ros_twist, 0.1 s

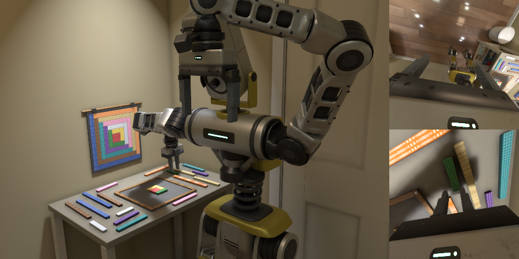R -273 -624 41, -9 2 -100, -99 11 9, 28. L 359 184 510, 0 0 -100, 0 -100 0, 110. Base. Camera 851 624 628, -70 -68 -22, -69 72 -3

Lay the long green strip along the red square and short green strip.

right_twist: {linear: {x: -0.017, y: -0.010, z: -0.006}, angular: {x: 0.00, y: 0.03, z: 0.03}}
right_gripper: {position: 0.028}
left_twist: {linear: {x: 0.000, y: 0.000, z: 0.000}, angular: {x: 0.00, y: 0.00, z: 0.00}}
left_gripper: {position: 0.110}
cmd_vel: {linear: {x: 0.000, y: 0.000}, angular: {z: 0.00}}
